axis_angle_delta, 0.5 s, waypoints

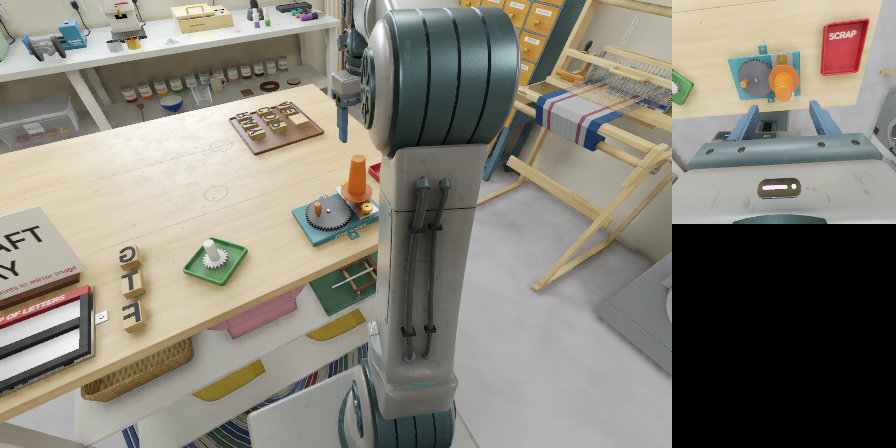R 503 -152 230, 0 0 -100, 11 -99 0, 72. Base. Head -23 47. Camera -18 119 568, 63 -26 -73, -38 -92 0

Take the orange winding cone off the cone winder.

position: 0.1 0.1 -10.8; gripper: 5.6
head: 0.1 -0.1
